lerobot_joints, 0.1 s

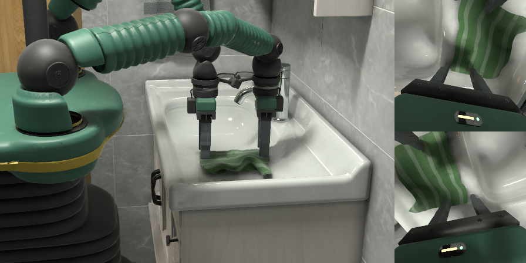R joints -23 77 30 38 -33 71 -125, 573 120 809, -1 -4 -100, 21 98 -4, 60. L joints -9 36 0 121 5 23 -2, 419 131 809, -1 -3 -100, -13 -99 3, 60. Torso joints 613. Base. Camera 135 -1317 1376, 17 93 -33, 98 -18 1
{"right_j1.pos": -23.0, "right_j2.pos": 77.1, "right_j3.pos": 30.3, "right_j4.pos": 38.4, "right_j5.pos": -33.0, "right_j6.pos": 71.4, "right_j7.pos": -124.9, "right_grip.pos": 55, "left_j1.pos": -9.2, "left_j2.pos": 35.9, "left_j3.pos": 0.0, "left_j4.pos": 121.4, "left_j5.pos": 4.9, "left_j6.pos": 22.9, "left_j7.pos": -2.5, "left_grip.pos": 55, "t1.pos": 612.7, "forward.pos": 0.0, "left.pos": 0.0, "turn_left.pos": 0.0}

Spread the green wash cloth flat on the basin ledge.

{"right_j1.pos": -22.7, "right_j2.pos": 77.1, "right_j3.pos": 30.0, "right_j4.pos": 40.0, "right_j5.pos": -33.2, "right_j6.pos": 69.5, "right_j7.pos": -124.2, "right_grip.pos": 55, "left_j1.pos": -9.1, "left_j2.pos": 37.1, "left_j3.pos": 0.2, "left_j4.pos": 121.5, "left_j5.pos": 4.9, "left_j6.pos": 21.4, "left_j7.pos": -2.6, "left_grip.pos": 55, "t1.pos": 612.8, "forward.pos": 0.1, "left.pos": 0.0, "turn_left.pos": 0.0}
